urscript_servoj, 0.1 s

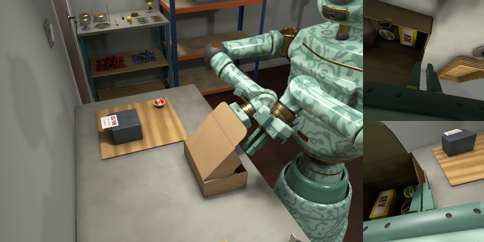R joints 101 17 -113 125 66 -135 169, 521 -63 956, 93 -10 -35, -11 -99 -2, 1. L joints 109 44 -90 131 -155 104 52, 508 139 1023, 65 -5 -75, 8 100 0, 13. Torso joints 261. Base. Camera 901 657 1575, -28 -76 -58, -93 37 -4
servoj([1.7602, 0.2963, -1.9637, 2.1836, 1.1538, -2.3612, 2.9497]) # right
rq_move(252) # right
servoj([1.9029, 0.7641, -1.5664, 2.2938, -2.7073, 1.8090, 0.9020]) # left
rq_move(225) # left
set_torso([0.261])
set_base([0.000, 0.000, 0.0000])

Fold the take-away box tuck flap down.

servoj([1.7599, 0.2984, -1.9634, 2.1833, 1.1524, -2.3567, 2.9496]) # right
rq_move(255) # right
servoj([2.0363, 0.8266, -1.5138, 2.2357, -2.4214, 1.8078, 0.5370]) # left
set_base([0.000, 0.000, -0.0001])
